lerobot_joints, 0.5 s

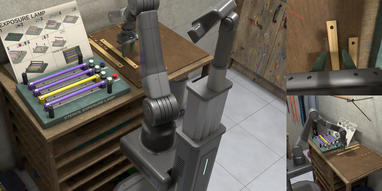R joints 15 37 82 0 61 -15, 536 -194 64, 0 0 -100, 0 100 0, 39. Torso joints 354. Base. Camera -704 769 1135, 57 -50 -65, -63 -78 5
{"j1.pos": 14.9, "j2.pos": 37.2, "j3.pos": 82.0, "j4.pos": 0.2, "j5.pos": 60.9, "j6.pos": -15.0, "grip.pos": 36, "t1.pos": 353.7, "forward.pos": 0.0, "left.pos": 0.0, "turn_left.pos": 0.0}

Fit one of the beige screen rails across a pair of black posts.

{"j1.pos": 13.0, "j2.pos": 47.2, "j3.pos": 68.5, "j4.pos": 0.2, "j5.pos": 64.4, "j6.pos": -13.1, "grip.pos": 36, "t1.pos": 353.8, "forward.pos": 0.0, "left.pos": -0.2, "turn_left.pos": 0.0}
